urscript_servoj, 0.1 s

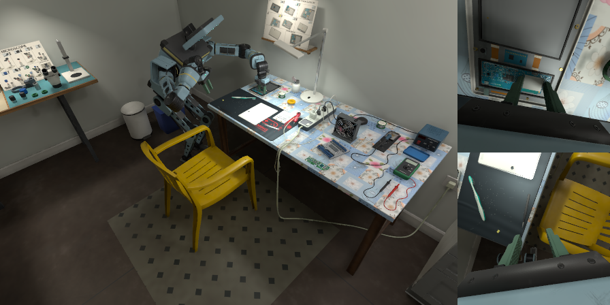R joints 109 47 -46 141 86 -114 -106, 402 -197 178, 35 7 -94, 19 -98 0, 50. L joints 119 27 -87 72 83 -90 -66, 633 188 18, 1 5 -100, 93 -36 -1, 41. Torso joints 280. Base. Camera 1332 -1533 1035, -39 64 -66, 88 47 -6
servoj([1.9037, 0.8165, -0.8093, 2.4615, 1.5079, -1.9876, -1.8558]) # right
rq_move(138) # right
servoj([2.0784, 0.4659, -1.5207, 1.2560, 1.4459, -1.5753, -1.1536]) # left
rq_move(159) # left
set_torso([0.280])
set_base([0.000, 0.000, 0.0000])

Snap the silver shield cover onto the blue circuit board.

servoj([2.0798, 0.4671, -1.5195, 1.2588, 1.4459, -1.5767, -1.1520]) # left
set_base([0.000, 0.000, 0.0001])
